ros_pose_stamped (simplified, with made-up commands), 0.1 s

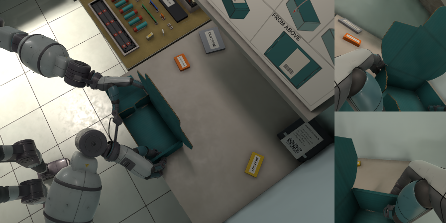R 726 -232 38, 58 9 -81, 24 -97 7, 3, tips 21 45 153, 25 68 154, 5 68 154. L 703 -30 45, 21 -91 -36, -98 -22 -1, 119, tips 22 21 147, 30 -133 148, 6 -132 151. Base. Camera 753 -398 934, 6 33 -94, 94 -34 -6
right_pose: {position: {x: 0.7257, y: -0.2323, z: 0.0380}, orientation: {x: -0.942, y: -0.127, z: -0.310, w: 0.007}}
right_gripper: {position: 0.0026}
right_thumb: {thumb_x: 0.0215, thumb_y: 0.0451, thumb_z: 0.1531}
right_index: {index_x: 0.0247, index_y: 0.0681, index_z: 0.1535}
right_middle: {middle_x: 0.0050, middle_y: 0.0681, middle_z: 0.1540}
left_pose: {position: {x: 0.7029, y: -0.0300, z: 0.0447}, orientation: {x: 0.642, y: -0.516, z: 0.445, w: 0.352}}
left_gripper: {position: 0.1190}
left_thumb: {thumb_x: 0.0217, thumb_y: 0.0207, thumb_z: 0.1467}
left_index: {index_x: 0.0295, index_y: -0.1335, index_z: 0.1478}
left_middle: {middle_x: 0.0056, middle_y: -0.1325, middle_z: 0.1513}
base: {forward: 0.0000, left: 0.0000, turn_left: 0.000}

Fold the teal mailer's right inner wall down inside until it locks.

right_pose: {position: {x: 0.7254, y: -0.2319, z: 0.0321}, orientation: {x: -0.943, y: -0.129, z: -0.308, w: -0.001}}
right_gripper: {position: 0.0000}
right_thumb: {thumb_x: 0.0234, thumb_y: 0.0800, thumb_z: 0.1371}
right_index: {index_x: 0.0288, index_y: 0.0438, index_z: 0.1425}
right_middle: {middle_x: 0.0061, middle_y: 0.0579, middle_z: 0.1490}
left_pose: {position: {x: 0.7035, y: -0.0291, z: 0.0436}, orientation: {x: 0.642, y: -0.516, z: 0.444, w: 0.352}}
left_gripper: {position: 0.1144}
left_thumb: {thumb_x: 0.0227, thumb_y: -0.0033, thumb_z: 0.1527}
left_index: {index_x: 0.0295, index_y: -0.1185, index_z: 0.1528}
left_middle: {middle_x: 0.0056, middle_y: -0.1175, middle_z: 0.1543}
base: {forward: 0.0000, left: 0.0002, turn_left: 0.000}
